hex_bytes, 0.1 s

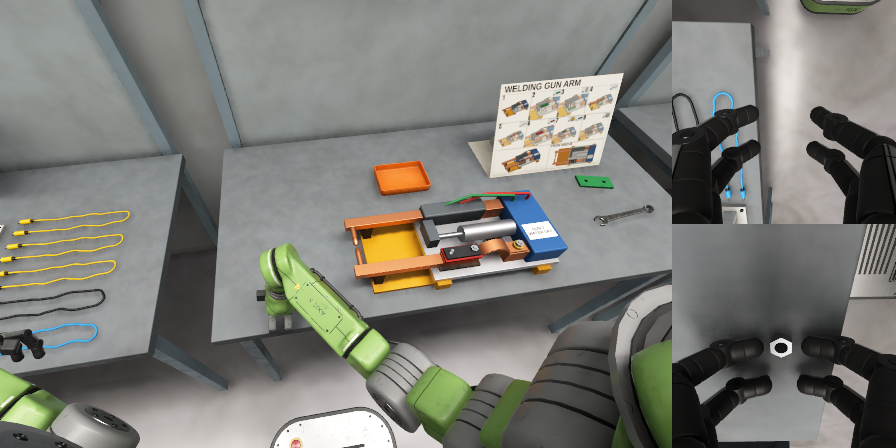R -150 815 295, -17 98 -3, 16 0 -99, 29, tips 18 -23 130, 18 22 130, -18 19 130, -18 -19 130. L -567 621 115, 0 100 0, 15 0 -99, 45, tips 18 31 147, 18 -30 147, -18 -30 147, -18 30 147. Base. Head -9 54. Camera 804, 0 81 58, 100 0 0

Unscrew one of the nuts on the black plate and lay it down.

800800800800800800C408008117FB8007F280A800800800800800800800800800800800800A3A800800800800800800800800800800800800800800800800800
